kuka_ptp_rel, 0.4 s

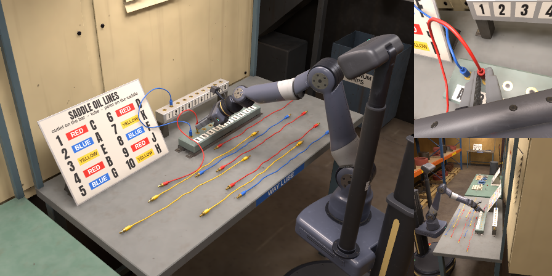R joints -20 30 84 42 24 -53, 610 271 948, 57 51 -65, 66 -75 -1, 10. Torso joints 368. Base. Camera -729 1206 1937, 68 -49 -54, -59 -81 0

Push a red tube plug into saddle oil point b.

PTP_REL {A1 -0.02, A2 1.59, A3 0.97, A4 3.37, A5 -1.58, A6 -3.68}
GRIP(0.0)
